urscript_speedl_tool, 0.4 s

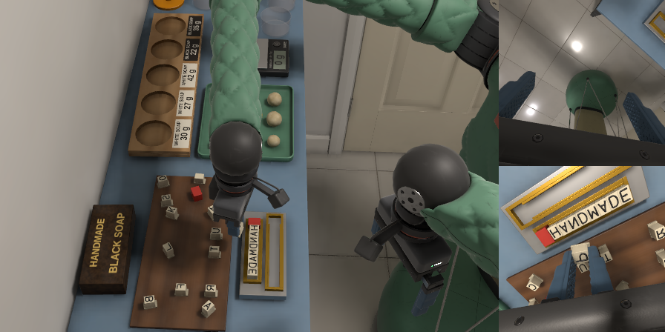R -17 957 687, -1 100 0, -29 0 -96, 17. L 221 787 481, 0 100 0, -36 0 93, 110. Camera 1038, 1 76 66, 100 -1 0

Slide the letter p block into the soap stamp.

speedl(in_tool([0.073, -0.115, 0.001, 0.01, 0.01, 1.88]), a=5) # right
rq_move(255) # right
speedl(in_tool([0.000, 0.000, 0.000, 0.00, 0.00, 0.00]), a=5) # left
rq_move(0) # left
